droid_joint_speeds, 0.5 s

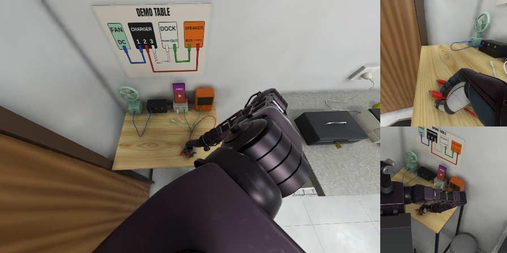R joints 21 65 -90 96 -137 -13 -131, 265 -183 863, -21 58 -79, 96 29 -3, 10, tips 12 23 104, 13 55 106, 6 37 63, -8 34 56, -18 33 50. Torso joints 855. Base. Head -42 60. Camera 99 -48 1559, 37 -33 -87, -67 -74 0

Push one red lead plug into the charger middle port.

[0.00, 0.00, 0.00, 0.00, 0.00, 0.00, 0.00, 1.00, 0.000, 0.010, 0.000, 0.003, -0.017, -0.001, 0.000, 0.000, 0.000, 0.000, 0.000, 0.000, 0.000, 0.000, 0.000, 0.000, 0.000, 0.000, 0.000, 0.00, 0.00]
